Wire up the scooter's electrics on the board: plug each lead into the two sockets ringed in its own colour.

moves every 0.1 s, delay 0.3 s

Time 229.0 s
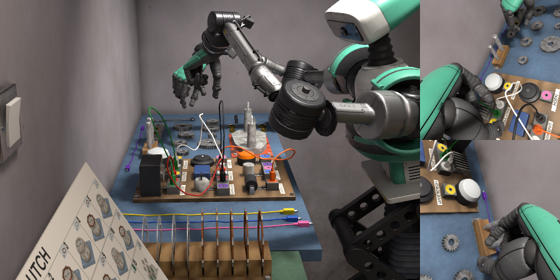C517 R477608713487598512431500427007t515531624i515563625m506544574r490540566l479540559e569595750 L495583641513598512570499429016t515476625i515432625m506457574r490460566l479461560e539572549

R474524523514509512500 L480508526504500497500
R476523520514509511500 L481509525504500497500
R480520516513509510500 L484511523504500496500
R484516512512508509500 L486513520505500496500
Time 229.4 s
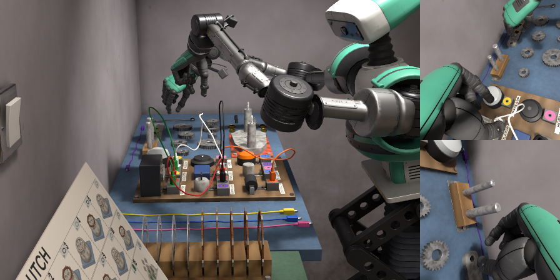C517 R466616726475591532422501437007t515531624i515563625m506544574r490540566l479540559e571597750 L487584652518597516570499429016t515476625i515432625m506457574r490460566l479461560e535571561

R488513507511506507500 L489513515505499497500
R491510505509504505500 L492513509504499497500
R493508504505503504500 L496511504503500498500
R494506504 L499508502502500498500
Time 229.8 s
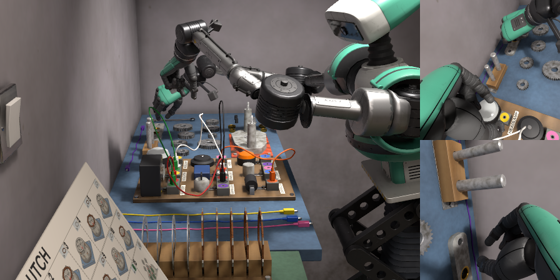C517 R457624735468580551415500447007t515531624i515563625m506544574r490540566l479540559e570600749 L480588662524595521570499429016t515476625i515432625m506457574r490460566l479461560e533574571

R496504503 L500504501
hold
hold
hold
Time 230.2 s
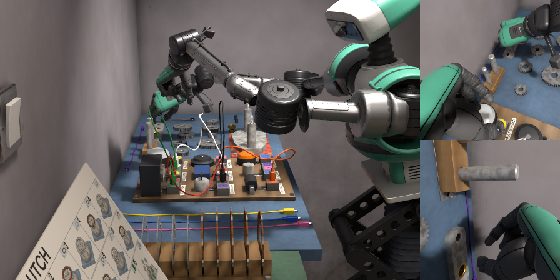C517 R454627737466573559413500451007t515531624i515563625m506544574r490540566l479540559e569602747 L478593664527593526570500429016t515476625i515432625m506457574r490460566l479461560e533577574

B500497500
B499488500
B497476500
R501501503500500500500 B495464500
B494455499
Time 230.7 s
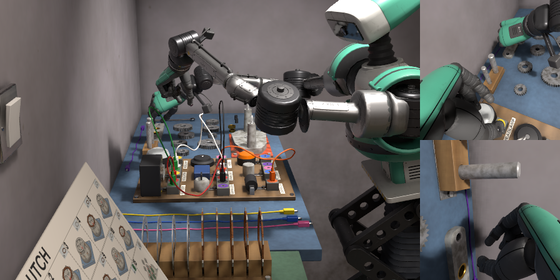C517 R453627737466573559413500451007t515531624i515563625m506544574r490540566l479540559e569602747 L478593665527593526571499429016t515476625i515432625m506457574r490460566l479461560e533577574

B494449499
B494449500
B494453501
B495460500
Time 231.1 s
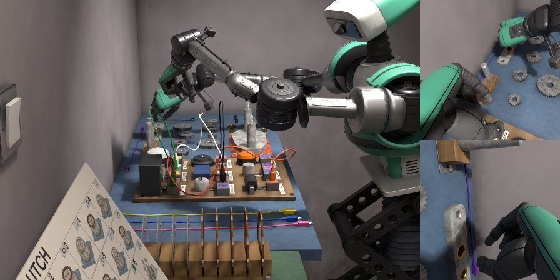C517 R455627750466573560413500451007t515531624i515563625m506544574r490540566l479540559e570602760 L480593677527593526571499429016t515476625i515432625m506457574r490460566l479461560e534577587

B496470500
B498483500
hold
hold
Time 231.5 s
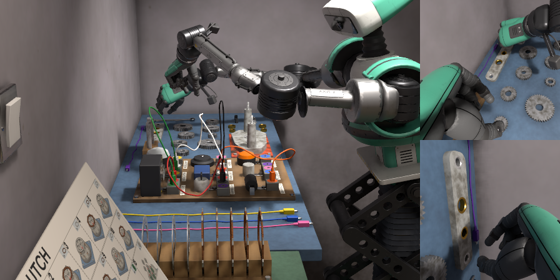C517 R458628770466573559413500451007t515531624i515563625m506544574r490540566l479540559e573602779 L482593697527593526571499429016t515476625i515432625m506457574r490460566l479461560e537577606

hold
hold
hold
hold
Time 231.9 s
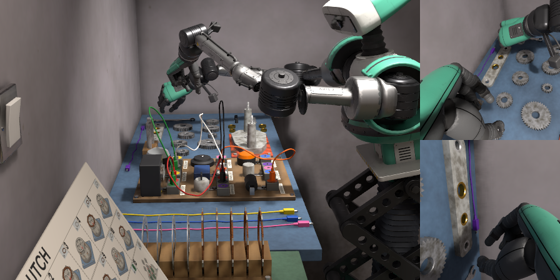C517 R458628774466573559413500451007t515531624i515563625m506544574r490540566l479540559e574602784 L483593702527593526570499429016t515476625i515432625m506457574r490460566l479461560e537577610

R500500500
hold
hold
hold
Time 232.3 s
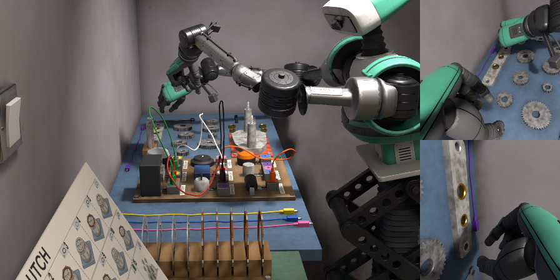C517 R458628774466573559413500451007t515531624i515563625m506544574r490540566l479540559e573602784 L483593701527593526571499429016t515476625i515432625m506457574r490460566l479461560e537577610

R494493500 L501502494
R486487499 L501506487
R475484497 L500515480
R467488496 L500523477
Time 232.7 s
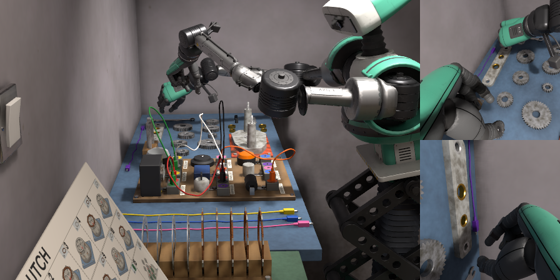C517 R458628774466573559413500451007t515531624i515563625m506544574r490540566l479540559e573602784 L483593701527593526571499429016t515476625i515432625m506457574r490460566l479461560e537577610

R462494497 L501528476
R463500497 L501527478
R471507498 L501523482
R479511498 L501519486500500500500
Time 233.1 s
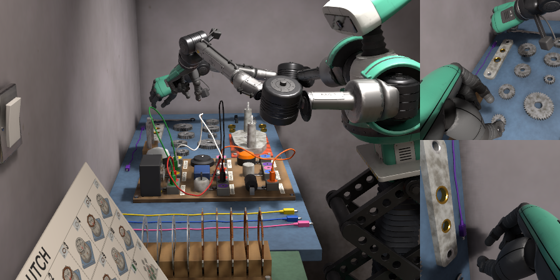C517 R449623773467573559413500451007t515531624i515563625m506544574r490540566l479540559e565601778 L483599694527593526571499429016t515476625i515432625m506457574r490460566l479461560e538582603

R488512500l500499501 L501513490
R494510500 L501509493
R498507501 L500505496
L499503499500500500500
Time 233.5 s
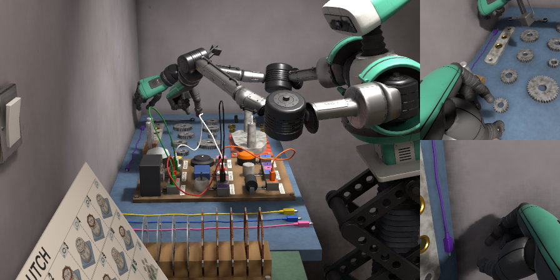C517 R437625772467573559413501451007t515531624i515563625m506544574r490540566l479540559e555600767 L483608687527593526571499429016t515476625i515432625m506457574r490460566l479461560e540588595

hold
hold
Rm499502502
hold
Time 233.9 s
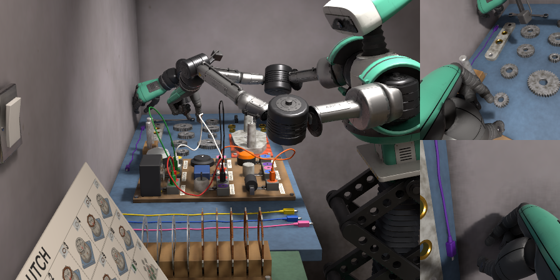C517 R436627772466573559413500450007t515531624i515563625m506543573r490540566l479539560e555601766 L484611685527593526571500429016t515476625i515432625m506457574r490460566l479461560e540590594

Rm500502503
Rm500502503 L498500500
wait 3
R498509500501500499500m500503503
R498517501 L499501500
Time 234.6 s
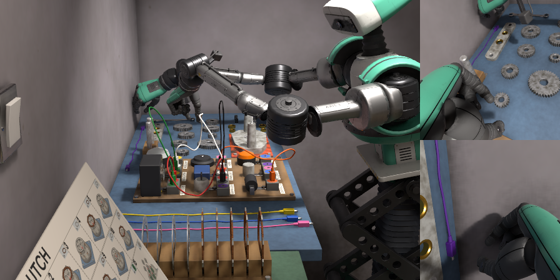C517 R436627773466573559413499450007t515531624i515563625m506543574r490540566l479539560e555601767 L483611685527593526571500429016t515476625i515432625m506457574r490460566l479461560e540590594

R498528501500499498500
R498532501500499498500i500499500
R498532501
R498527501
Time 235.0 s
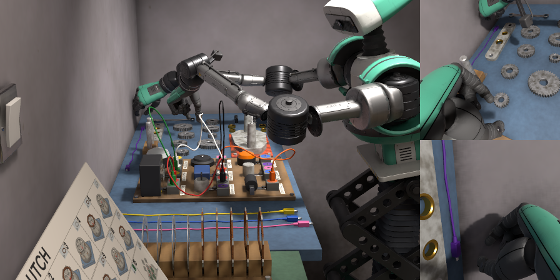C517 R436631773465572559414500450007t515531624i515563625m506543574r490540566l479539560e555602767 L483611685527593526571500429016t515476625i515432625m506457574r490460566l479461560e540590594

R498519501m499503502
R498514500
hold
R498506500
